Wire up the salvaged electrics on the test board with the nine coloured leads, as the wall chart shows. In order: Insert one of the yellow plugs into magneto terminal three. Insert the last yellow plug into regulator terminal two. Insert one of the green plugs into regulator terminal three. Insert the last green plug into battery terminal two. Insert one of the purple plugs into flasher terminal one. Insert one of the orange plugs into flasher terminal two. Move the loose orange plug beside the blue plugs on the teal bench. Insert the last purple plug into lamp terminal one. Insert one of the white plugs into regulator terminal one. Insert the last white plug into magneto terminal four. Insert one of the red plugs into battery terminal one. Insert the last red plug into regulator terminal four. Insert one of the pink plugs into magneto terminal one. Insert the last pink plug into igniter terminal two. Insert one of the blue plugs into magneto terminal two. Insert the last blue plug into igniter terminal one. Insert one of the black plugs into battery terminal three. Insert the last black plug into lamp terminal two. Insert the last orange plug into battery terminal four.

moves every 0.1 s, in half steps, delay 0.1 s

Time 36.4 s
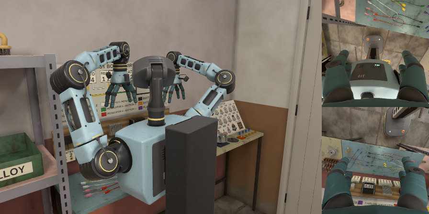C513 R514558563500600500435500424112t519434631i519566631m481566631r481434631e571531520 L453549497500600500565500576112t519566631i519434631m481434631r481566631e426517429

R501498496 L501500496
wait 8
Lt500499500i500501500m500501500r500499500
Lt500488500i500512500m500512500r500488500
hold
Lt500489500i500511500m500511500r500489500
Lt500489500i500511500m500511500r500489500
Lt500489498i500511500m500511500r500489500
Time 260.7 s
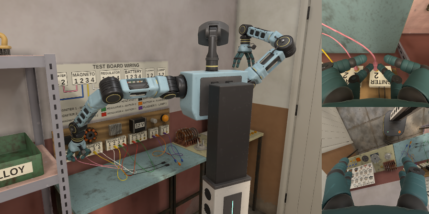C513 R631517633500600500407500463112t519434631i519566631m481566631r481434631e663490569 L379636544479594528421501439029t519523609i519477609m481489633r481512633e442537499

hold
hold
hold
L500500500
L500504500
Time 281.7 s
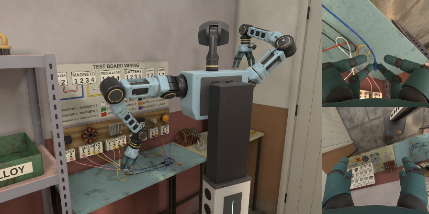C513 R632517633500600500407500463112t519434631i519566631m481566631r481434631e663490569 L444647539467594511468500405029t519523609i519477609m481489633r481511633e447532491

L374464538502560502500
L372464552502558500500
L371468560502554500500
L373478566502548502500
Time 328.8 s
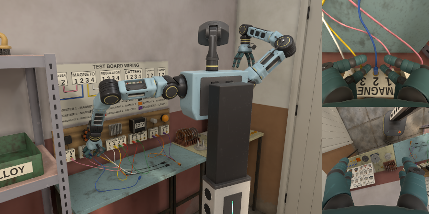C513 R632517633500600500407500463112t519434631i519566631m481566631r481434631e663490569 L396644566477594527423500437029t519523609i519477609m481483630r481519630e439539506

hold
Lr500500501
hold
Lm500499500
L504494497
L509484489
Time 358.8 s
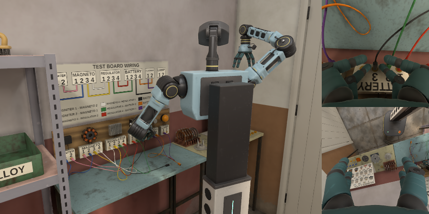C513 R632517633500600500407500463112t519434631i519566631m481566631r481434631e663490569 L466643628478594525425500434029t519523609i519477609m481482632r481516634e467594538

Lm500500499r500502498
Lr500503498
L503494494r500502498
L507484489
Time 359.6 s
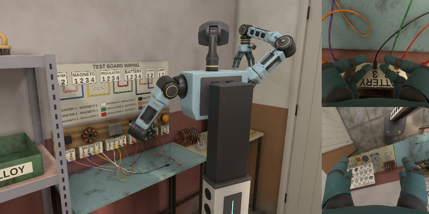C513 R632517633500600500407500463112t519434631i519566631m481566631r481434631e663490569 L469638624478594526424500435029t519523609i519477609m481482631r481518631e465594534

L560484409500554500500
L556498408500566500500
L551504416500574500500
L548506423500578500500
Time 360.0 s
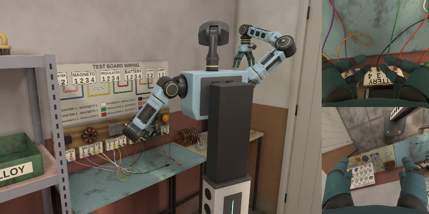C513 R632517633500600500407500463112t519434631i519566631m481566631r481434631e663490569 L477635612484594531411500454029t519523609i519477609m481482631r481518631e461591523

L545506431500580500500
L544504437500580498500
L544504443500580498500
L543502447500580498500
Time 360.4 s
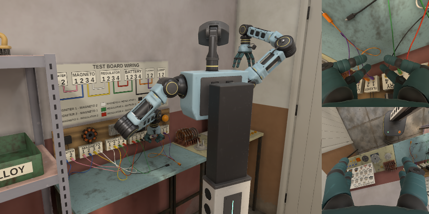C513 R632517633500600500407500463112t519434631i519566631m481566631r481434631e663490569 L485636601498594535400500494029t519523609i519477609m481482631r481518631e454582512

L545502449500580500500
L547504452500580500500
L548510454500578500500
L548522458500578498500
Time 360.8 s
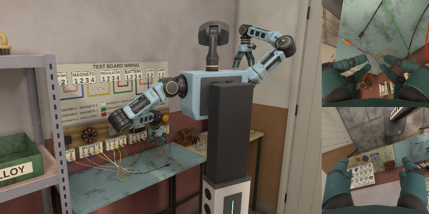C513 R632517633500600500407500463112t519434631i519566631m481566631r481434631e663490569 L493637592514594532409500542029t519523609i519477609m481482631r481518631e448572509

L541542467500576498500
L527568479500574498500
L511584491500566500500
L502592500502554500500
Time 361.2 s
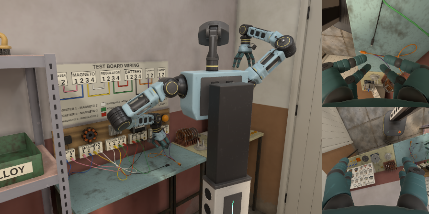C513 R632517633500600500407500463112t519434631i519566631m481566631r481434631e663490569 L499644587527594523434500575029t519523609i519477609m481482631r481518631e449574511

L500582502502538500500
L500564502
L500542498
hold
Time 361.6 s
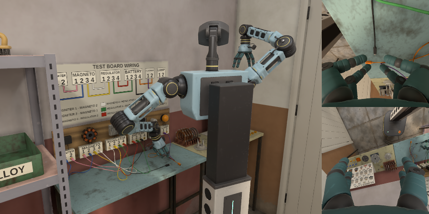C513 R632517633500600500407500463112t519434631i519566631m481566631r481434631e663490569 L499657588531593518451500587029t519523609i519477609m481482631r481518631e451579513

L500510498
L500504498500500500500
hold
hold
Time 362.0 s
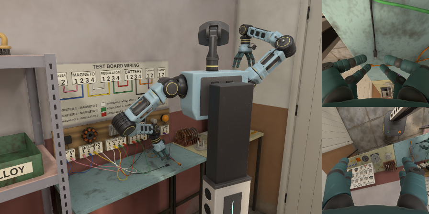C513 R632517633500600500407500463112t519434631i519566631m481566631r481434631e663490569 L499659587531593518452500587029t519523609i519477609m481482631r481518631e452579513

hold
L500502498
L500508498500498500500
L500520498500496500500
L502530496500494500500
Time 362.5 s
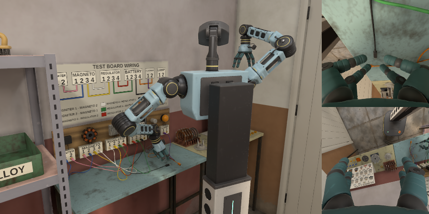C513 R632517633500600500407500463112t519434631i519566631m481566631r481434631e663490569 L499660587531593518451500587029t519523609i519477609m481482631r481518631e452580513

L502538496500494502500
L504542497500494502500
L502542496
L502538496
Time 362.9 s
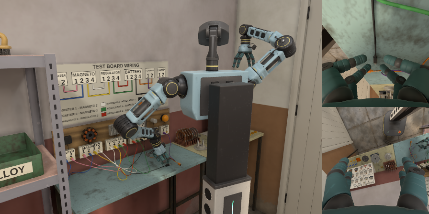C513 R632517633500600500407500463112t519434631i519566631m481566631r481434631e663490569 L500665587530594518448500586029t519523609i519477609m481482631r481518631e454582513

L500528498
L500518498
L498510500500500500500
hold
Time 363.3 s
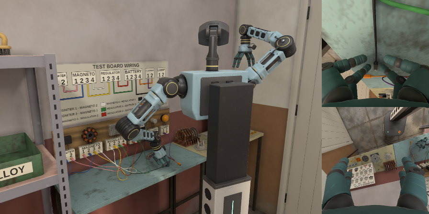C513 R632517633500600500407500463112t519434631i519566631m481566631r481434631e663490569 L500670587530594518448500585029t519523609i519477609m481482631r481518631e456585514

L500502500
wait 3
Lm500510500r500490500
hold
hold
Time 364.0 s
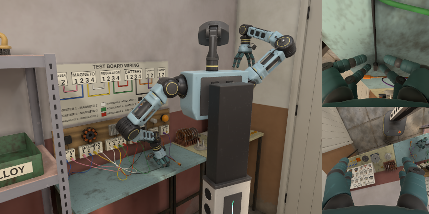C513 R632517633500600500407500463112t519434631i519566631m481566631r481434631e663490569 L500670587530594518448500585029t519523609i519477609m481486631r481515631e456585514

Lm500506499r500493499
Lm500509498r500490498
L500500498m500513496r500487497
Lm500515495r500486496
Lm500517493r500484494
Lm500518492r500482492
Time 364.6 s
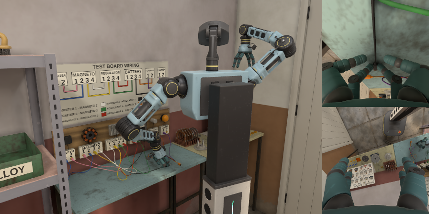C513 R632517633500600500407500463112t519434631i519566631m481566631r481434631e663490569 L500670587530594518448500585029t519523609i519477609m481489633r481511633e456585514

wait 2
L502490500
L505474505500498500500
L513448512500492500500e488488502
L520426519500482500500
L530408530500468500500
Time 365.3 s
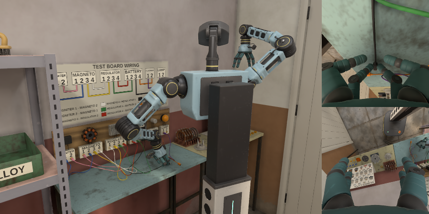C513 R632517633500600500407500463112t519434631i519566631m481566631r481434631e663490569 L501666588530594519446500584029t519523609i519477609m481489633r481511633e455583514

L539402541500456500500
L546404550500444500500
L549410557500438500500
L550422563500434500500
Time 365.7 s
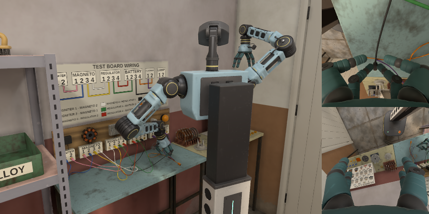C513 R632517633500600500407500463112t519434631i519566631m481566631r481434631e663490569 L507651595524594525428500569029t519523609i519477609m481489633r481511633e458587516

L552434569500432500500
L553448575502430500500
L552458579502428500500e581556579
L554468584502428500500e557534604
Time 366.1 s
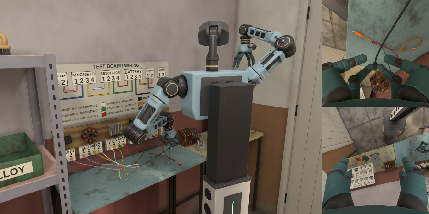C513 R632517633500600500407500463112t519434631i519566631m481566631r481434631e663490569 L515641606513594532408500538029t519523609i519477609m481489633r481511633e470597525

L554476585500428498500e530506631
L551482589500428500500e520486646
L549486593502428500500e526476646
L546492597502430500500e545472639
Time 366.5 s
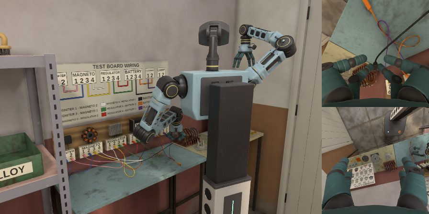C513 R632517633500600500407500463112t519434631i519566631m481566631r481434631e663490569 L522637618502594534400500504029t519523609i519477609m481489633r481511633e474598540

L541494602502430500500e560470629
L532498609502432498500e574466616
L522504614502436498500e579462605
L497512615502442498500e575458590
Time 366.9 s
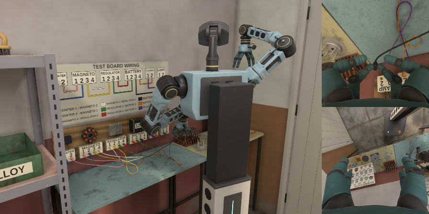C513 R632517633500600500407500463112t519434631i519566631m481566631r481434631e663490569 L529637637486594532408499462029t519523609i519477609m481489633r481511633e486592566

L476522608500448498500e561454578
L454526589500462498500e537458557
L443528567502476498500
L448524544502488498500
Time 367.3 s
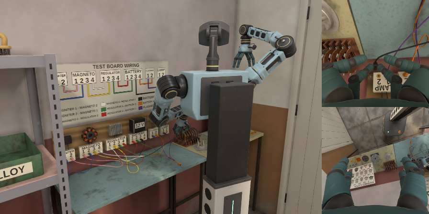C513 R632517633500600500407500463112t519434631i519566631m481566631r481434631e663490569 L526640654478594527421499439029t519523609i519477609m481489633r481511633e494586577

L458518527
L474510513
hold
L494502501
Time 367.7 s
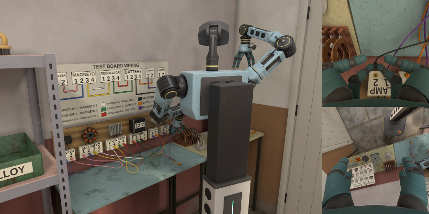C513 R632517633500600500407500463112t519434631i519566631m481566631r481434631e663490569 L519643659478594526423500436029t519523609i519477609m481489633r481511633e494584578

hold
hold
hold
hold
hold
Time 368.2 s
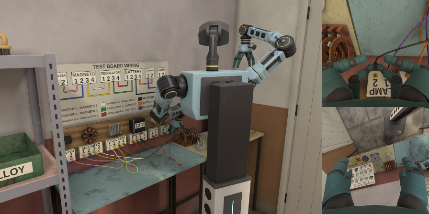C513 R632517633500600500407500463112t519434631i519566631m481566631r481434631e663490569 L519643659478594527423500436029t519523609i519477609m481489633r481511633e493584578

hold
L496496501
L493494505500498500500
L491492509
L489492511502496500500e496486512
L489492511e494484515
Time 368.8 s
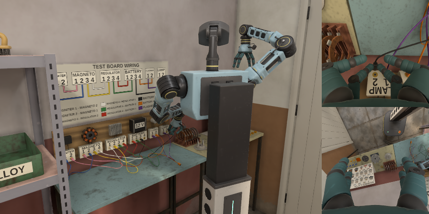C513 R632517633500600500407500463112t519434631i519566631m481566631r481434631e663490569 L518643660478594526424500435029t519523609i519477609m481489633r481511633e494583579

L486494512502496500500e494482515
L486494512
L486496512
L486498512
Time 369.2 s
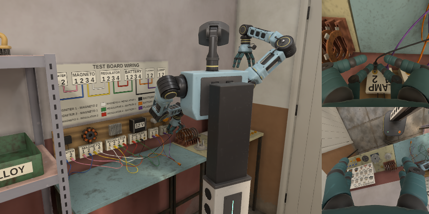C513 R632517633500600500407500463112t519434631i519566631m481566631r481434631e663490569 L516642663477594527425500434029t519523609i519477609m481489633r481511633e493581581

L488500513
L488502513
L489502511
L487502510
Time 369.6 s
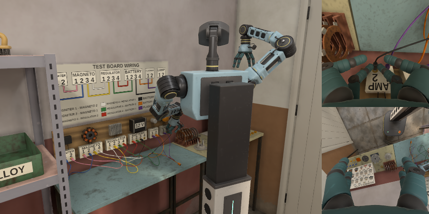C513 R632517633500600500407500463112t519434631i519566631m481566631r481434631e663490569 L515642665477594527425500434029t519523609i519477609m481489633r481511633e494580582

L486502512
L486502512
L486502512
L489502511
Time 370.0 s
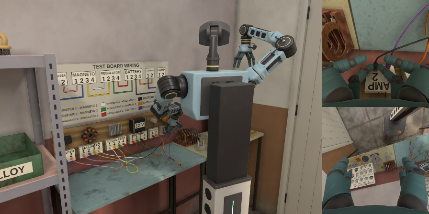C513 R632517633500600500407500463112t519434631i519566631m481566631r481434631e663490569 L513642666477594527425500434029t519523609i519477609m481489632r481512633e494579583

L489502509
Le499488508
L494500501
L496500499
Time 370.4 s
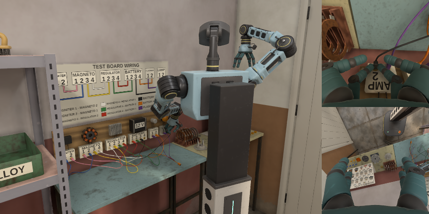C513 R632517633500600500407500463112t519434631i519566631m481566631r481434631e663490569 L513643667477594527425500434029t519523609i519477609m481490632r481512633e495578583

hold
L498500498
hold
hold
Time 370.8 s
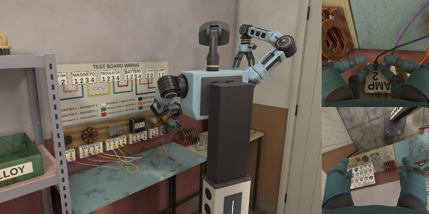C513 R632517633500600500407500463112t519434631i519566631m481566631r481434631e663490569 L513643667477594527425500434029t519523609i519477609m481490632r481512633e494577584

hold
Lm500494500r500505500
Lm500490500r500509500
Lm500491499r500510500
Lm500491500r500508500
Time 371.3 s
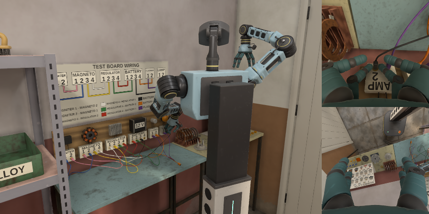C513 R632517633500600500407500463112t519434631i519566631m481566631r481434631e663490569 L512643667477594527425500434029t519523609i519477609m481484632r481517633e494577584

Lm500498499r500502499
Lm500502500r500500499
Lr500498500
Lr500497500
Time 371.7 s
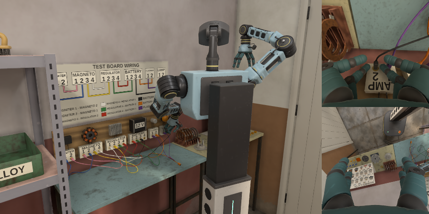C513 R632517633500600500407500463112t519434631i519566631m481566631r481434631e663490569 L513643667477594527425500434029t519523609i519477609m481481632r481518632e494577584

hold
Lr500499500
Lr500501500
L498498498m500499499r500502499
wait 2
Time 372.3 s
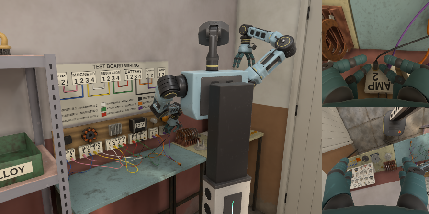C513 R632517633500600500407500463112t519434631i519566631m481566631r481434631e663490569 L513643667477594527425500434029t519523609i519477609m481482631r481517632e494577584

hold
hold
L499498496
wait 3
L503488490
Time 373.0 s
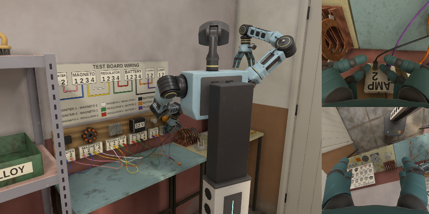C513 R632517633500600500407500463112t519434631i519566631m481566631r481434631e663490569 L512643667477594527425500434029t519523609i519477609m481482631r481518631e494577583

L510476481
L521460462500504500500
L529452443500512500500
L526458423500530500500e432520463
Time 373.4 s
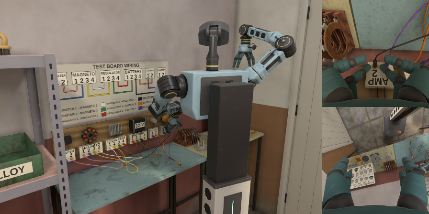C513 R632517633500600500407500463112t519434631i519566631m481566631r481434631e663490569 L515639664477594527424501435029t519523609i519477609m481482631r481518631e491578582

L518472406498550500500
L506486402498566500500
L502496405498574500500
L497500415498578500500
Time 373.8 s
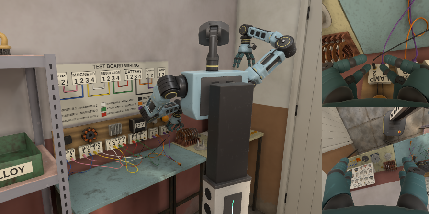C513 R632517633500600500407500463112t519434631i519566631m481566631r481434631e663490569 L518634649487593533408501461029t519523609i519477609m481482631r481518631e475582572

L496500423498578500500
L493502431498580500500
L492502436498580500500
L491502440500580500500
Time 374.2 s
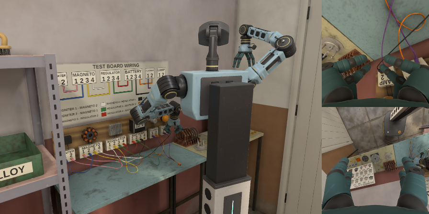C513 R632517633500600500407500463112t519434631i519566631m481566631r481434631e663490569 L517634639499594535400500497029t519523609i519477609m481482631r481518631e466582565

L491502444500580500500
L490500448500580498500
L490502450500580500500e453466470
L492502455500580500500
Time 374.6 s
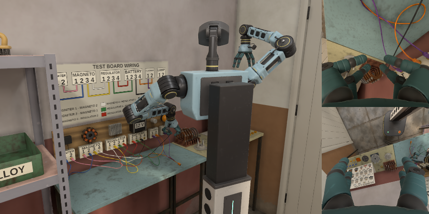C513 R632517633500600500407500463112t519434631i519566631m481566631r481434631e663490569 L516635631514594532408500540029t519523609i519477609m481482631r481518631e457578558

L493502457500580500500
L495500459498580498500
L495500459498580498500
L497500461500580500500
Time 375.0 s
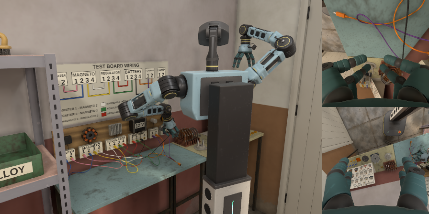C513 R632517633500600500407500463112t519434631i519566631m481566631r481434631e663490569 L516635623528594521438500579029t519523609i519477609m481482631r481518631e451572554

L499500462500580500500
L501502462500580500500
L501502462500580500500
L503504462500580500500
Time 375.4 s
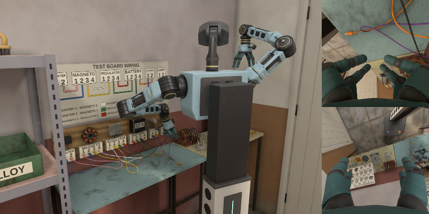C513 R632517633500600500407500463112t519434631i519566631m481566631r481434631e663490569 L516635617534594508477500597029t519523609i519477609m481482631r481518631e449570554

L505504462500580498500
L507508463500580498500
L509512461500578500500
L513516459500578500500
